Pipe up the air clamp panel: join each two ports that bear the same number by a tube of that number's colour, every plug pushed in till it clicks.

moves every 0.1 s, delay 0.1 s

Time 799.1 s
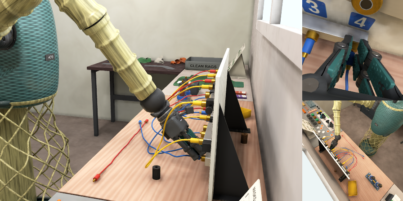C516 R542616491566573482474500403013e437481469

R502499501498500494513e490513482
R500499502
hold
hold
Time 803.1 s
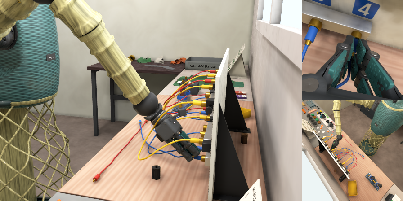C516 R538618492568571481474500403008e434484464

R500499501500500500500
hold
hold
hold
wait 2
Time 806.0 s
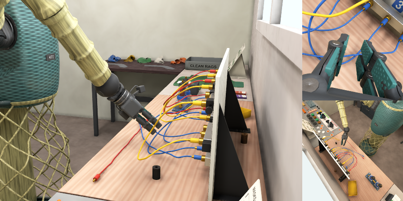C516 R504604523568571519528499404026e414472452

R486498532501485500500
R487497533500485500500
R487497533500485500500
R487498533500485500500
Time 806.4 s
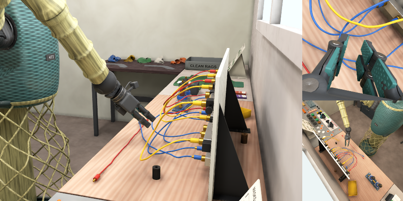C516 R498603537562571534549499413026e415473452

R486498533500485500500
R486498533501485500500
R487498533501485500500
R487498532500485500500
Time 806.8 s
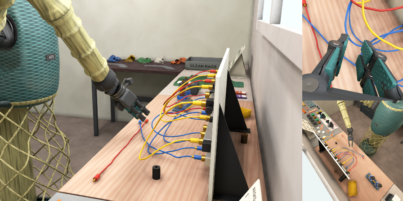C516 R491602552553570548567500426026e418473455

R486498533500485500500
R486498533500486500500
R486498533500486500500
R487497533500485500500
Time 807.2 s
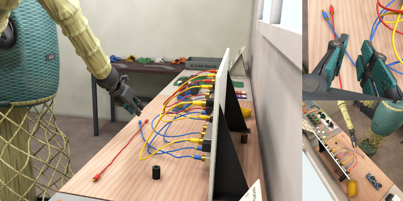C516 R485602566541571558582499443026e423473459

R487497532500485500500
R486498532500485501500
R487498533500485501500
R488499533501486500500
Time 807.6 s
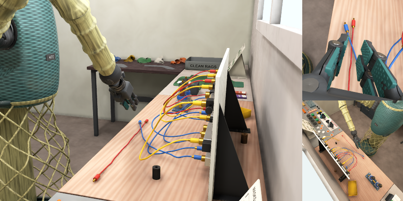C516 R479601581526571565593500463026e430473466

R491501533501486500500
R495504533500486500500
R501509532500485500500
R510514528500486500500
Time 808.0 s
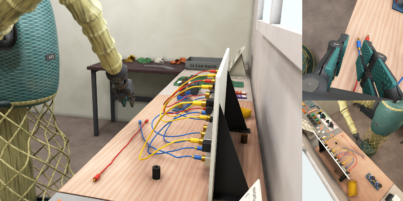C516 R476601593513571569598500481026e438476474

R517518519500487500500e521527515
R522520510501488500500e517529510
R523520504501492500500e513528506
R521517502500496499500e509522503
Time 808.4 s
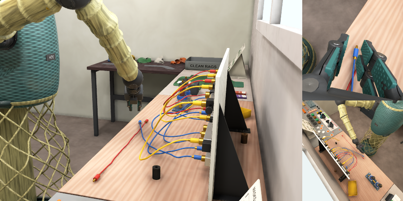C516 R483609602498571571600500502026e448487481

R514511500e506513504
R506505500e502505501
R501500500500501500500
hold
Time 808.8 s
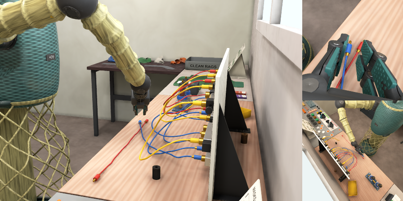C516 R489614603496571571600500506026e450494482

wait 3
R500500500
hold
hold
R498510512500500500497
R497521523
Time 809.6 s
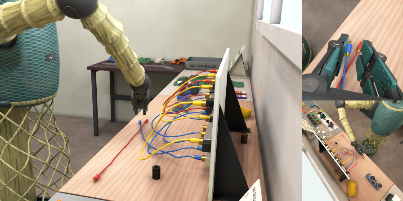C516 R489614603496571571600500505026e450494482

R498527524
R499528519
R498524510
R498517503
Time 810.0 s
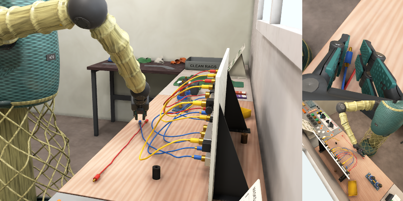C516 R488625612496571571600500505023e457503489

R500508500
hold
R500502500500500500477
hold
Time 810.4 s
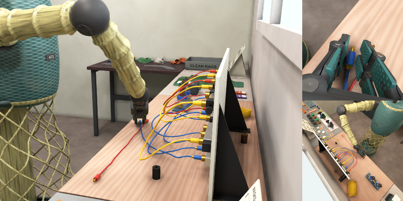C516 R488629613496571571600500505023e458506490

hold
hold
hold
hold
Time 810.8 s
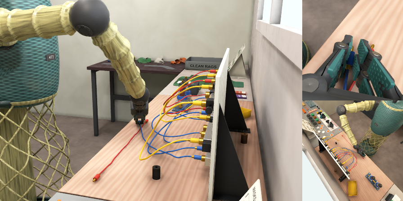C516 R488629613496571571600500505013e458507490

R501488499
R502474495500501500500
R503464484500504500500
R503461472500509500500
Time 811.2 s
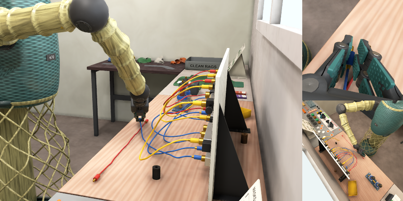C516 R488624612497571571600500504013e456502489

R506464462500514500500
R507469458500517501500
R508472456500518500500
R508474454500519500500
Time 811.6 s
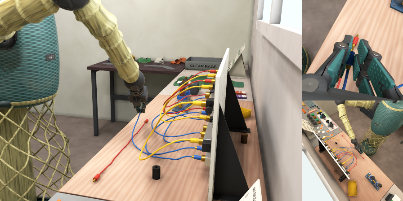C516 R491608596511571570599500485013e445486477

R508474454500519500500
R508475454500519500500
R509475454500518500500
R509475455500518500500
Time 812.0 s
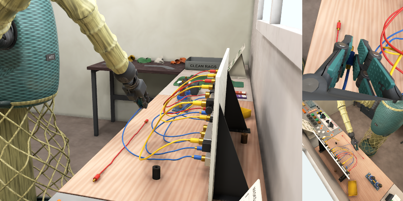C516 R494598578529570565592500460013e430473466

R508475455499519501500
R508475455499519501500
R509474454499519500500
R508475454500519500500
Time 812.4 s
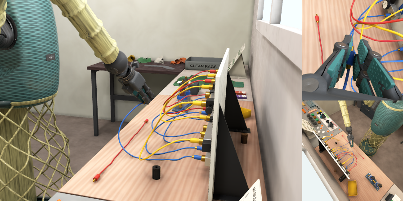C516 R497587557546570555576500436013e415459461

R508475454500519500500e472472501
R509475454499519500500e474471505
R509476454499519500500e477470511
R510477454499519500500e480470514
